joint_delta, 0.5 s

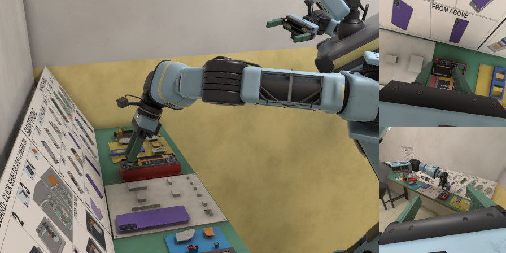R joints 114 120 -61 140 -4 39 -83, 322 -291 361, 54 84 -7, 79 -48 37, 110. L joints 128 18 -109 68 -103 75 84, 699 172 70, 38 24 -89, 51 -86 -1, 51. Torso joints 380. Base. Camera 195 1258 501, 28 -92 -29, -96 -28 -4

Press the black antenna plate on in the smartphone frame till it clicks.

R501500499500501500499500 L469416509380505494469497 B500500500
